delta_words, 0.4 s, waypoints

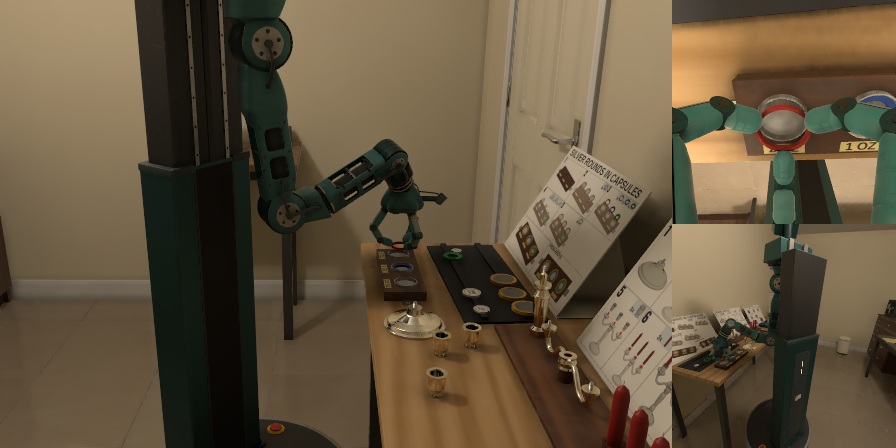R 157 557 1491, 0 100 0, -53 0 -85, 39, tips 0 -28 136, 24 14 136, -24 14 136. Base. Camera 602, 0 32 95, 100 0 0

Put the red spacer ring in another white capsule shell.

R left 3 down 1 away 1 tipaway 0 close 15t500502499i495497498m505497498 B500500500
